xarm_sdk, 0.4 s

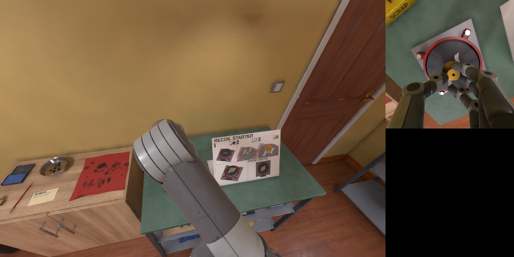R 512 324 92, -1 0 -100, -26 -97 1, 20, tips 0 -15 174, 30 13 177, 0 29 180, -30 7 175. Base. Camera 23 169 850, 74 10 -66, 14 -99 0
arm.set_servo_cartesian([511.6, 324.0, 91.8, 179.7, 0.2, -15.0])
arm.set_gripper_position(114)
arm.move_thumb(0.0, -14.8, 173.7)
arm.move_index(30.3, 13.5, 176.8)
arm.move_middle(0.0, 29.0, 179.7)
arm.move_ring(-30.3, 6.9, 174.7)
base.move(0.0, 0.0, 0.0)

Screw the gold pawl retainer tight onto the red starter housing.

arm.set_servo_cartesian([510.0, 322.9, 90.7, 179.7, 0.2, -10.4])
arm.set_gripper_position(172)
arm.move_thumb(0.0, -22.5, 173.6)
arm.move_index(30.3, 21.1, 176.4)
arm.move_middle(0.0, 34.9, 178.8)
arm.move_ring(-30.3, 16.1, 175.3)
base.move(0.0, 0.1, 0.0)
